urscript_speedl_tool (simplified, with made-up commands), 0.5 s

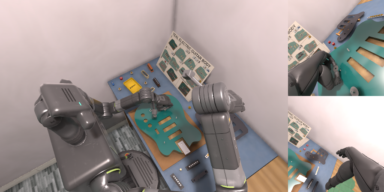R 206 550 281, 0 100 0, 86 0 51, 96, tips 15 -12 123, 21 106 124, 4 106 125, -13 107 122, -28 104 102. L 47 997 539, 1 100 1, -97 2 -25, 8, tips 18 -31 106, 18 -62 108, 7 -45 63, -10 -42 56, -22 -42 51. Base. Camera 1890, -7 84 54, 100 9 0

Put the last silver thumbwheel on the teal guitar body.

right: speedl(in_tool([0.000, 0.000, 0.000, 0.00, 0.00, 0.00]), a=5)
right: rq_move(0)
right: set_thumb([0.000, 0.000, 0.000])
right: set_index([0.000, 0.000, 0.000])
right: set_middle([0.000, 0.000, 0.000])
right: set_ring([0.000, 0.000, 0.000])
right: set_little([0.000, 0.000, 0.000])
left: speedl(in_tool([0.000, 0.000, 0.009, 0.00, 0.00, 0.00]), a=5)
left: rq_move(255)
left: set_thumb([0.000, 0.000, 0.000])
left: set_index([0.000, 0.000, 0.000])
left: set_middle([0.000, 0.000, 0.000])
left: set_ring([0.000, 0.000, 0.000])
left: set_little([0.000, 0.000, 0.000])
set_base([0.000, 0.000, 0.000])
